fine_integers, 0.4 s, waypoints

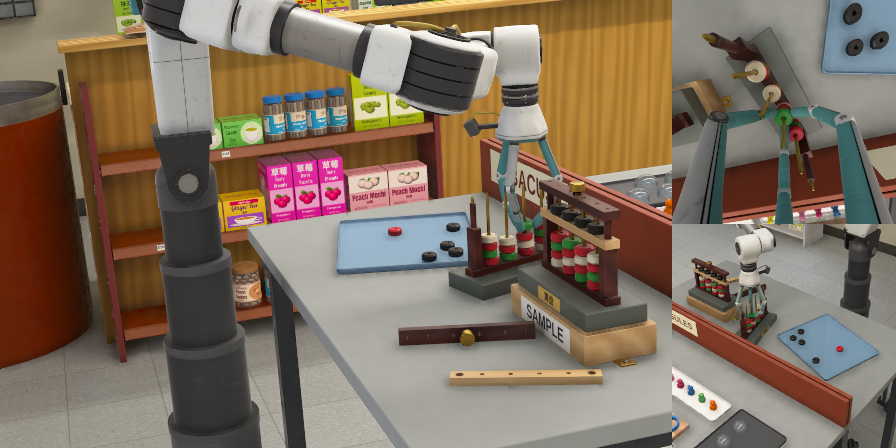R 553 -122 947, 0 -1 -100, 66 75 0, 22, tips 0 -18 199, 15 9 199, -14 8 199. Base. Camera -76 -1769 1468, 18 95 -28, 98 -20 -8
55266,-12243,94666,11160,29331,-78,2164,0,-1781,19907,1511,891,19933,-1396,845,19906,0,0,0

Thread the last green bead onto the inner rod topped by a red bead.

55272,-12228,94216,11185,29349,36,811,0,-1481,19807,1112,590,19833,-995,545,19805,-1,-84,0
